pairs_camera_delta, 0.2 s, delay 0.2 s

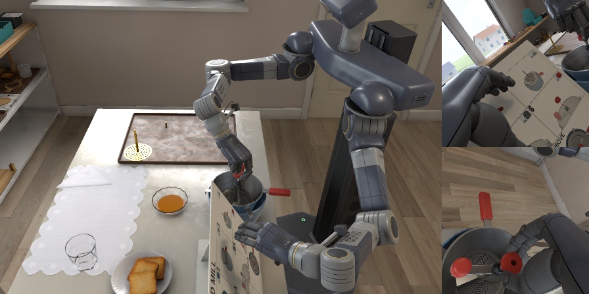R 58 80 1211, 0 79 62, 77 40 -50, 23, tips 15 27 124, 24 64 126, 6 66 125, -10 43 56, -22 42 51. L 102 246 954, -30 44 85, 69 71 -12, 96, tips 15 12 123, 21 -106 124, 4 -106 125, -13 -107 122, -28 -104 102. Base. Camera 992, 2 -80 -61

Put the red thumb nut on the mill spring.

R: position x=+0 y=+5 z=+4 grip=-15 thumb thumb_x=+1 thumb_y=+18 thumb_z=-5 index index_x=-2 index_y=-10 index_z=-3 middle middle_x=+0 middle_y=-7 middle_z=-2 ring ring_x=+0 ring_y=-1 ring_z=+0 little little_x=+1 little_y=-1 little_z=+0 | L: position x=+0 y=+0 z=+0 | base forward=+0 left=+0 turn_left=+0.0
